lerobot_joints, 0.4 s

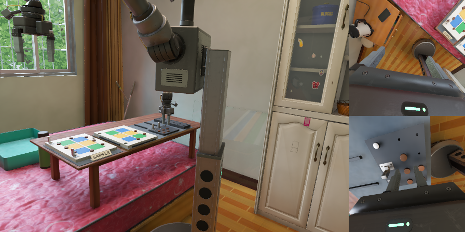R joints 59 76 -108 111 -46 -22 49, 289 -487 860, 0 1 -100, -93 37 0, 36. L joints -16 133 16 105 -72 38 123, 420 506 1312, 0 0 -100, 0 -100 0, 110. Torso joints 888. Base. Camera -243 1154 1337, 27 -93 -24, -96 -29 5
{"right_j1.pos": 59.1, "right_j2.pos": 75.7, "right_j3.pos": -107.9, "right_j4.pos": 110.7, "right_j5.pos": -45.8, "right_j6.pos": -21.9, "right_j7.pos": 49.0, "right_grip.pos": 32, "left_j1.pos": -16.2, "left_j2.pos": 132.9, "left_j3.pos": 15.7, "left_j4.pos": 104.9, "left_j5.pos": -72.1, "left_j6.pos": 37.8, "left_j7.pos": 123.4, "left_grip.pos": 100, "t1.pos": 887.7, "forward.pos": 0.0, "left.pos": 0.0, "turn_left.pos": 0.0}

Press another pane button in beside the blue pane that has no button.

{"right_j1.pos": 56.1, "right_j2.pos": 76.5, "right_j3.pos": -108.4, "right_j4.pos": 106.0, "right_j5.pos": -40.8, "right_j6.pos": -19.5, "right_j7.pos": 43.5, "right_grip.pos": 32, "left_j1.pos": -16.0, "left_j2.pos": 132.9, "left_j3.pos": 15.7, "left_j4.pos": 105.0, "left_j5.pos": -72.1, "left_j6.pos": 37.7, "left_j7.pos": 123.5, "left_grip.pos": 100, "t1.pos": 887.8, "forward.pos": 0.0, "left.pos": 0.0, "turn_left.pos": 0.0}
